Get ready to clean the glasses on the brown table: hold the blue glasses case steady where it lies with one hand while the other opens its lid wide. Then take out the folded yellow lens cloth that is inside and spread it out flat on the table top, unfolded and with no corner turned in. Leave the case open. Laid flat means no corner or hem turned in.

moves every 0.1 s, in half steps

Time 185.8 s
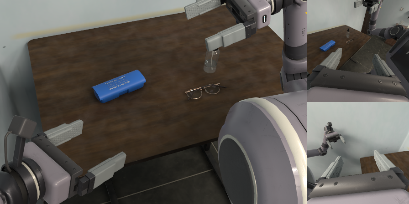C547 R523598385410531470467496594094e598649407 L483620332562532571576499435094e469656249

hold
R499500502498500499500
R496500505494502498500
R490502511485504495500e493500502
R482504521474506491500e489500502
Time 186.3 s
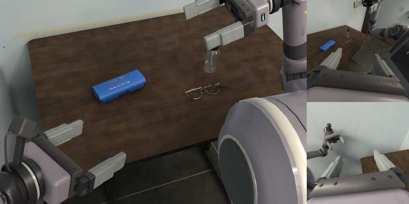C547 R523598386410531470468501595094e598649407 L483620332562532572576499435094e469656249

R475506529463510485500e484500503
R466510537454512480500e482498504
R460516543447516475500e477498505
R451526549438518470500e475498506
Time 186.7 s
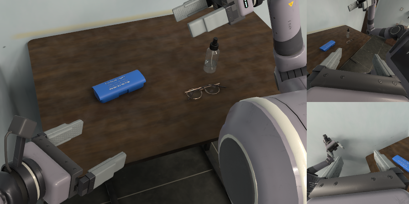C547 R516601393412533467479535591094e594648408 L483620332562532572576499435094e469656249

R444534552432522466500e468498506
R439542555427526460500e468496506
R434552555427532455500e468492506
R432562555426536451500e468490506
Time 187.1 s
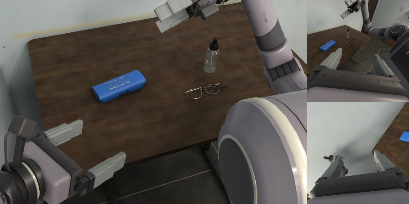C547 R503609405416540464510577562094e587647409 L483620332562532572576499435094e469656249

R430572554425538448500e466488505
R435580553428542445500e465488505
R440588551433548443500e465486505
R449592550438552440500e466482505
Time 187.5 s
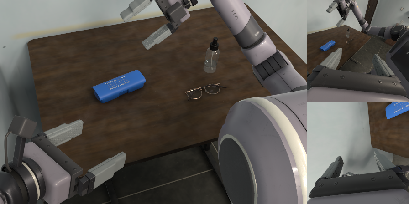C547 R490626415423553464554584509094e580644410 L483620332562532572576499435094e469656249

R458592549442554442500e473478505
R469590546450554444500e471478505
R478586545457554447500e471480503
R487580544465554450500e476480502
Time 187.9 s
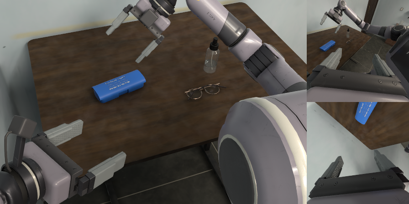C547 R483642424434568468575554462094e573640411 L483620332562532572576499435094e469656249

R497570544472552454500e480480502
R503560541478548460500e485480501
R506550536481544468500e487484502
R508540530488536475500e491488501
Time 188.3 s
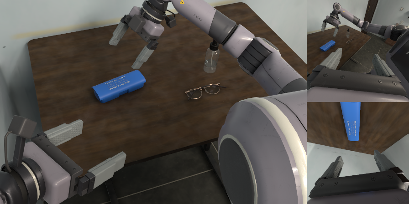C547 R483657433448581474566520428094e569636411 L483620332562532572576499435094e469656249

R509530524492528480500e491492501
R507518517495520485500e494492500
R504510508
R501502503
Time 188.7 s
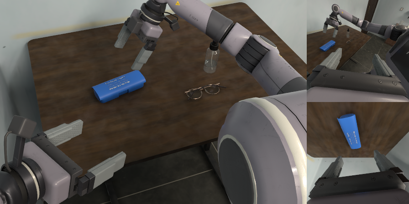C547 R485662437454586478553507416094e568634411 L483620332562532572576499435094e469656249

R500502500500500500500
hold
R500500500
R500502500 L500502500
R500512500e500514500 L500514500e500514500
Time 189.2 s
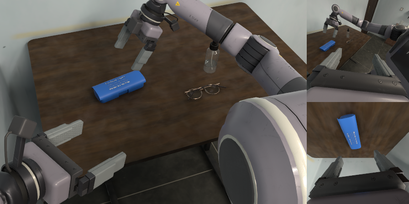C547 R485663437454586478553507416094e568634411 L483620332562532571576499435094e469656249

R500530500e500530500 L500530500e500530500
R500544500e500542500 L500544500e500542500
R500548500e502544501 L500546500e501546498
R500542500e500544500 L500544500e500544500
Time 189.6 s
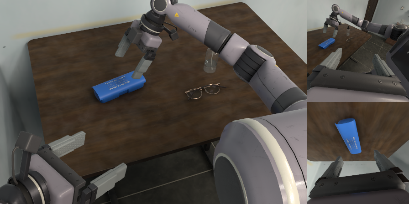C547 R485672437454586478553507416094e568642411 L483630332562532572576499435094e469664249

R500530500e498536499 L500532500e497534501
hold
R500502500
hold
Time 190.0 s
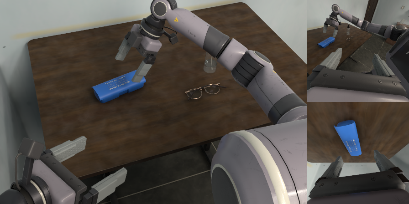C547 R485674437454586478553507416094e568647411 L483632332562532572576499435094e469668249

hold
hold
R483528507500500500493
R466554513501498498487
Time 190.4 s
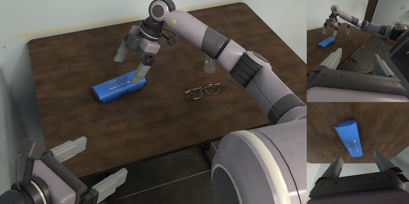C547 R482678438454586478553507416094e567647411 L483632332562532572576499435094e469668249

R459564513
R469554510502498501486
R483550507
R492548504
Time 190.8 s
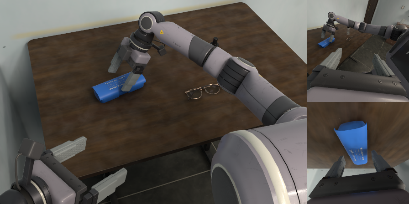C547 R477690440455587478555507417080e558649408 L483632332562532572576499435094e469668249

R497546501500500500500
R500540500
R500524500
R500510500500500500497
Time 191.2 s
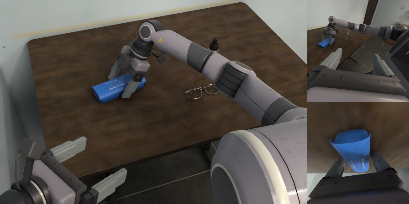C547 R477696440455586478555507417080e558652407 L483632332562532572576499435094e469668249

hold
hold
hold
R500500500500500500460
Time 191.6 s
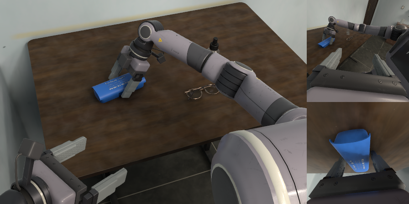C547 R477696440455586478555507417065e558652407 L483632332562532572576499435094e469668249

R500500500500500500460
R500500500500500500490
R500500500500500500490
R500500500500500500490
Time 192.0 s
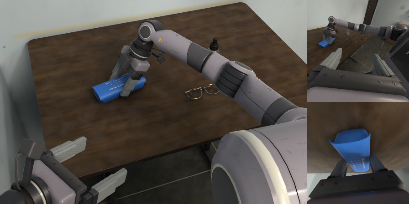C547 R477696440455586478555507417062e558652407 L483632332562532571576499435094e469668249

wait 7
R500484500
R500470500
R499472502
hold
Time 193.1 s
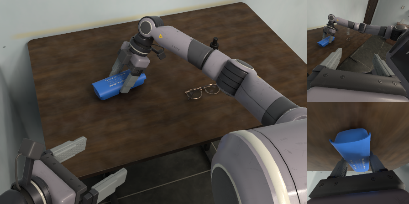C547 R477692440455587478555507417063e558651408 L483632332562532572576499435094e469668249

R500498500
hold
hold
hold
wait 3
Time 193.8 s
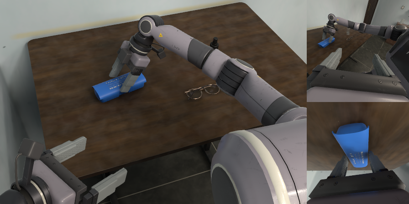C547 R477692440455586478555507417063e558650408 L483632332562532571576499435094e469668249

hold
hold
R500500500500500500517
hold
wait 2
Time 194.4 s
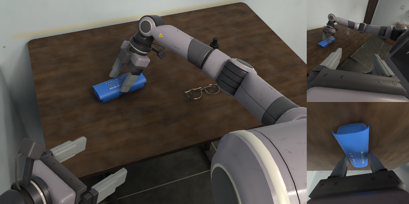C547 R477692440455586478555507417061e558650408 L483632332562532571576499435094e469668249

hold
hold
R500502500
R499508502
R499516502500502500500
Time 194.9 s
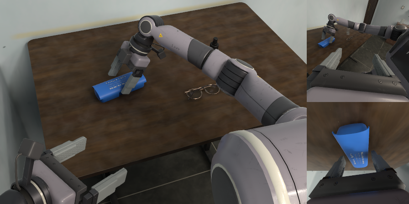C547 R477692440455586478555507417079e558651408 L483632332562532571576499435094e469668249

R499520504500504500500
R499522504
R499516504500502500500
hold
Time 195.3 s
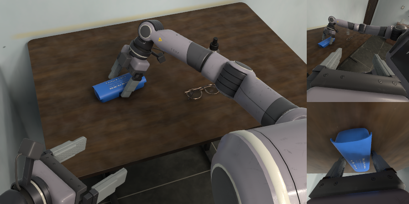C547 R477696441455586478553507416079e557652407 L483632332562532571576499435094e469668249

R500500500500500500460
R500500500500500500460
R500500500500500500460
hold
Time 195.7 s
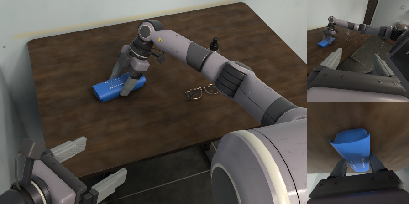C547 R477696441455586478553507415063e557652407 L483632332562532571576499435094e469668249

R500500500500500500490
R500500500500500500490
R500500500500500500490
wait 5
R500484500
R500468500
R500472500
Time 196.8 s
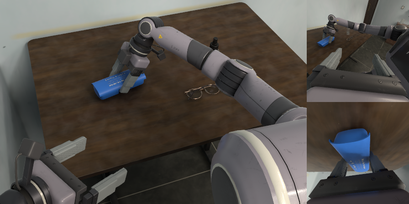C547 R477692441455586478553507415063e557651408 L483632332562532571576499435094e469668249

R500488500
hold
hold
R497500461500476500500
R493500423502454501500
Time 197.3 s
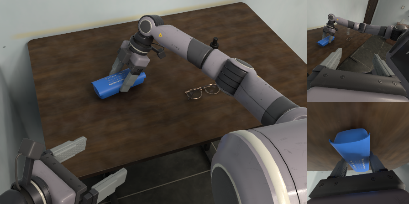C547 R477692439456586476558507419063e557650408 L483632332562532571576499435094e469668249

R491502404502442501500
R493500404500442500500
R493500404499440497500
R493500404499440497500
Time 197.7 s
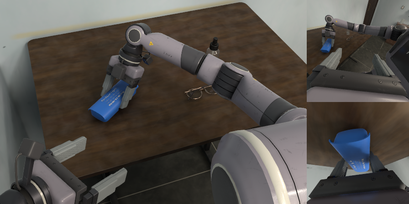C547 R475692421467587462583507445063e554652406 L483632332562532571576499435094e469668249

R494500407500442500500
R495500411500444500500
R497506431500456500500
R496512456500472500500
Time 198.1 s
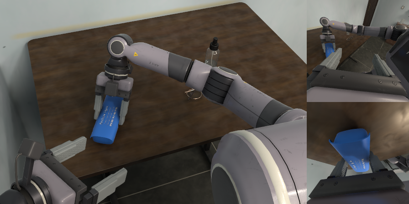C547 R474692402486587452598507483062e548653402 L483632332562532571576499435094e469668249

R500520481500488500500
R500524494498496499500
R500516500
R500506500500500500500
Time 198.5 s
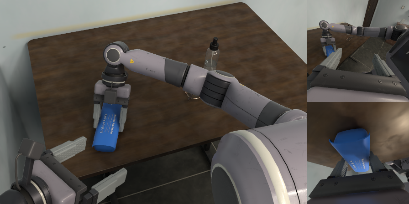C547 R473696398490586450599507492063e546655401 L483632332562532571576499435094e469668249

hold
hold
R500502500500500500518
hold
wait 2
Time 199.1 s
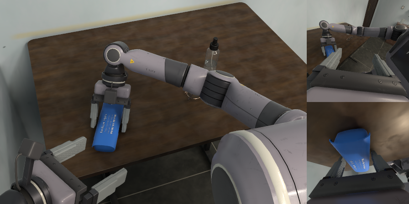C547 R474696398490586450599507492081e547655401 L483632332562532572576499435094e469668249

R500498500
R504476499502500501500
R509454499503502503496
R513450500508504513500
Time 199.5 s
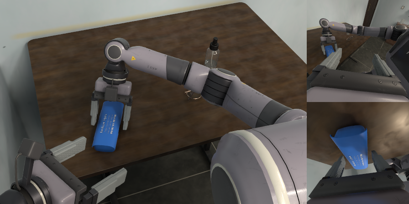C547 R474692398489587452599507492080e548653403 L483632332562532571576498435094e469668249

R513464500516508522492
R515476501524512534500
R515480501532514543488e603516527
R516484501532514547500e607514520
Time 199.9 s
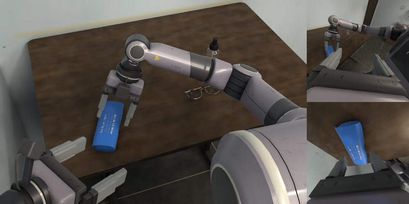C547 R477686399466589468594531487069e565655409 L483632332562532571576499435094e469668249

R515486501531514545496
R513488500532514543500
R513486498532514543495
R515486499530512542500
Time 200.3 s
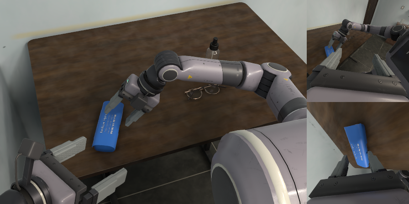C547 R480683399437578494578562489060e585655411 L483632332562532571576499435094e469668249

R515484499527510539500
R510490497517506525500
R503496499507502511500
hold
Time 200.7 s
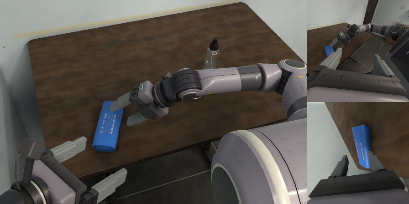C547 R482681399424564506564577495060e594652410 L483632332562532571576499435094e469668249

hold
hold
L499504508498498499500
L497514527494492498500
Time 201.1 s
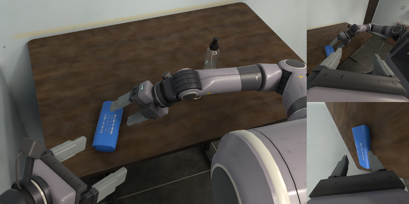C547 R482681399424564506564577495060e595652410 L483633332562533572576498435094e469668249

L494530553489482496500
L490548577484474497500e502494513
L485568597482466498500e499490515
L480586607480460502500e502490518
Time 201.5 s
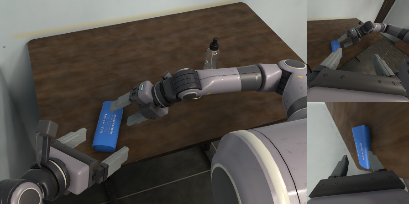C547 R482681399424564506564577495060e594652410 L481644350547541578588489453094e470667252

L477598608482458509500e505490523
L475604601487458514500e507492523
L473606590491460520500e507492522
L473600577497464527500e505490521
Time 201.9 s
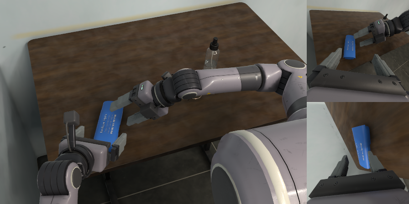C547 R482681399424564506564577495060e594652410 L476666370519552584598497480094e471665257

L476588564500472530500e506492519
L483574549505480529500e505494517
L489556537506488525500e504494514
L493542525505494521500e503494510
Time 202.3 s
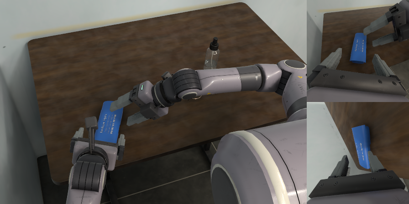C547 R482681399424564506564577495060e594652410 L473680380498551586598516493094e472664261

L495526515504498514500e502496507
L499512508e501498503
Le502500501
hold
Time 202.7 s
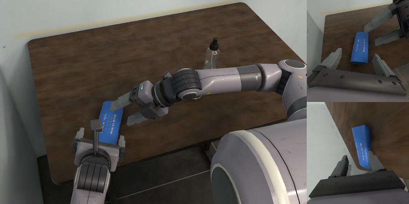C547 R482681399424564506564577495060e594652410 L473682382496549587598521493094e473663262

hold
hold
R496510499 L504516512502500501494
R494520500 L506532525502502501489
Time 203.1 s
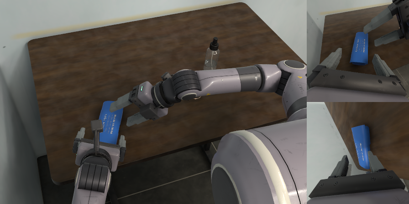C547 R482682398424564506564576495060e594652410 L473684383496549587598521493094e473663263

R491526501500498500500 L507540530
R490524503 L505536527500502500486
R491524501500498500500 L505532523500502500500
R493524502 L502526518
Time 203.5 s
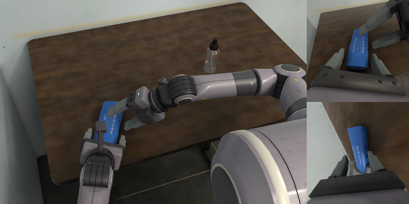C547 R480687399424564505564576496060e593655410 L474692389497548587597521492080e478664268

R496514501 L501516509
L501506503
hold
L500502500499500502460
L500502500499500502460
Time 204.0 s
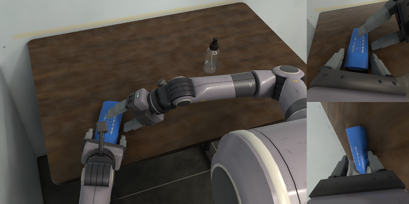C547 R480689399424564505564576496060e592656409 L474693390497548588597521492080e479665269

L500502500500500500460
L500502500500500500460
L500500500500500500490
L499500502500500500490
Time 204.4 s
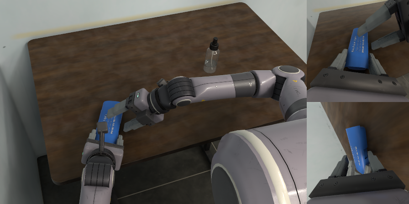C547 R480689399424564505564576496060e592656409 L474693390497548587597521492063e479665269

L499500502500500500490
L500500500
hold
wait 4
R491504501
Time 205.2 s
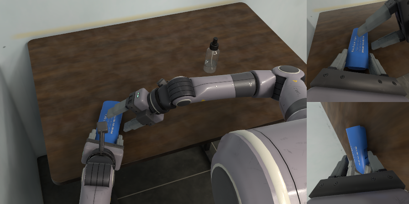C547 R480689399424564505564577496060e592656409 L474693390497548587597521492063e479665269

R483506500
R478508501
R480504502
R487496502
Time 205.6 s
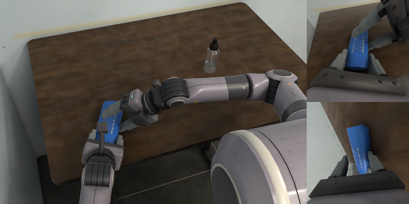C547 R475690399424564505564576496060e589659409 L474693390497548587597521492063e479665269

R494488500
R496484501
R496480501
R494476500
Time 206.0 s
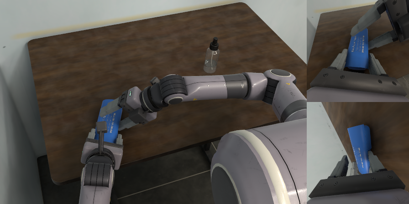C547 R475687399424565505565576496061e587659409 L474692390496547588597521493063e479665269

R492474499
hold
R496492501499500502500
hold
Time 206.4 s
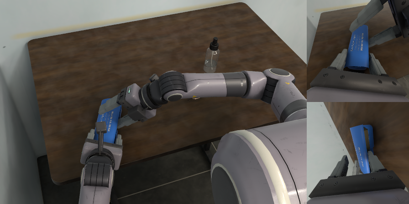C547 R474685399424565505565576496061e586659409 L474693390496548588597521493064e479665269

hold
R491486501 L506502500498502499506
R485476501
R480470502
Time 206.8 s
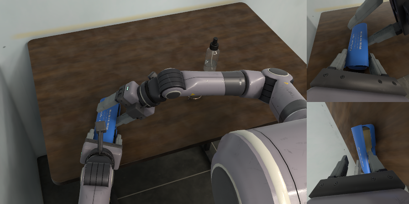C547 R473682399424565505565576496060e585659409 L473692390496548587598521493065e479665269

R478474501
R485484501 L506504500499504502506
L506504500499502502506
hold
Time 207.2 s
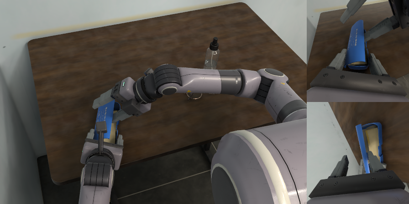C547 R471680400424565505565576496060e582659409 L474693389496548588597521493068e479665269

hold
L504504501
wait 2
L504504501498502499520
hold
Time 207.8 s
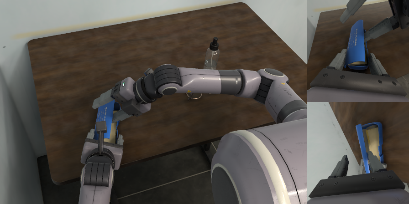C547 R471680400424565505565576496060e582659409 L474693390497548587598521492068e479665269

hold
hold
hold
hold
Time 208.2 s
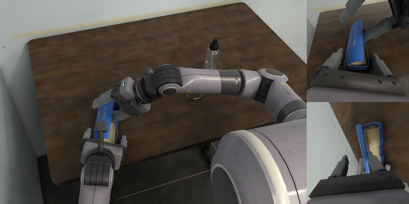C547 R470679399424564505564576496060e582659409 L474693390497549587597521492087e479664269

L502496501500500500505
L502482501
L498474499499500497500
L488478498499500491500
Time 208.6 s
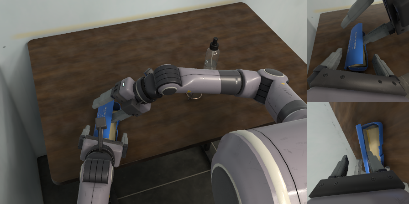C547 R471680400424564505564576496060e582659409 L474689390498549587598519492092e478663269

L480490497498500480500
L473498497498500474500
L475502498498500474500
L482506498498500480500
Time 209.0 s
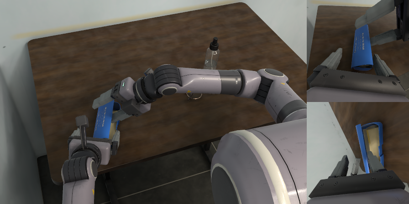C547 R471680400424565505564576496060e582659409 L469689389505550586600504492092e478661270

L488510498500500487500
L494516498
L498514499
hold
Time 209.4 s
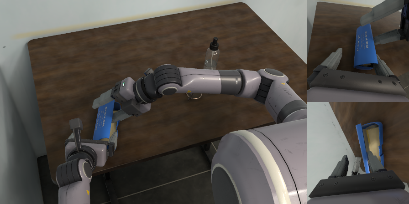C547 R471680400424565505564576496060e582659409 L468690389508549587600498492092e479662271

hold
R487496502500492500500
R476492502500486500500
R470490502e472496501
